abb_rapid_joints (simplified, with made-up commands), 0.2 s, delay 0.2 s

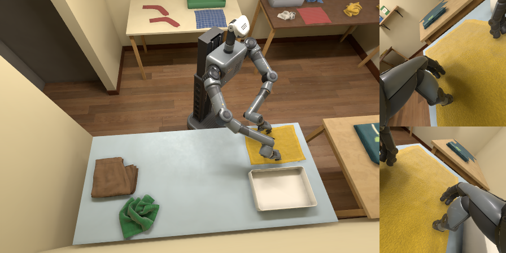R joints 66 49 -76 61 113 -41 -37, 710 -217 31, -2 5 -100, 67 74 3, 57, tips 17 10 124, 27 84 125, 6 84 125, -16 84 121. L joints 69 8 -85 76 40 -100 133, 563 -83 29, 4 -2 -100, -66 -75 -2, 59, tips 17 -9 123, 27 -84 125, 6 -84 125, -16 -85 121. Torso joints 648. Base. Camera 578 -944 1329, -32 34 -88, 73 69 0
T_ROB_R: MoveAbsJ [66.0,49.0,-75.9,61.2,112.7,-40.8,-36.6], v10, fine, tool0;
T_ROB_R: g_MoveTo 57.5;
T_ROB_R: Set_thumb [16.9,9.9,123.9];
T_ROB_R: Set_index [26.9,83.9,124.6];
T_ROB_R: Set_middle [5.6,83.8,124.7];
T_ROB_R: Set_ring [-16.0,84.4,120.6];
T_ROB_L: MoveAbsJ [68.6,7.9,-84.8,75.6,39.9,-100.0,133.4], v10, fine, tool0;
T_ROB_L: g_MoveTo 58.7;
T_ROB_L: Set_thumb [17.2,-9.0,123.4];
T_ROB_L: Set_index [27.0,-84.3,124.5];
T_ROB_L: Set_middle [5.6,-84.1,124.6];
T_ROB_L: Set_ring [-16.0,-84.6,121.3];
Set_torso [647.7];
Set_base [0.0,0.0,0.0];

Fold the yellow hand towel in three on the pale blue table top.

T_ROB_R: MoveAbsJ [65.5,48.5,-75.7,60.6,112.5,-40.5,-37.0], v20, fine, tool0;
T_ROB_R: g_MoveTo 57.8;
T_ROB_R: Set_thumb [16.9,9.5,123.9];
T_ROB_R: Set_index [27.2,83.4,124.6];
T_ROB_R: Set_middle [5.6,84.2,124.7];
T_ROB_R: Set_ring [-16.0,84.3,120.6];
T_ROB_L: MoveAbsJ [68.2,7.5,-85.2,74.6,39.6,-99.3,133.4], v20, fine, tool0;
T_ROB_L: Set_thumb [17.1,-9.2,123.4];
T_ROB_L: Set_index [27.1,-84.8,124.5];
T_ROB_L: Set_middle [5.6,-83.9,124.6];
T_ROB_L: Set_ring [-16.0,-84.4,121.3];
Set_base [-0.1,0.0,0.0];
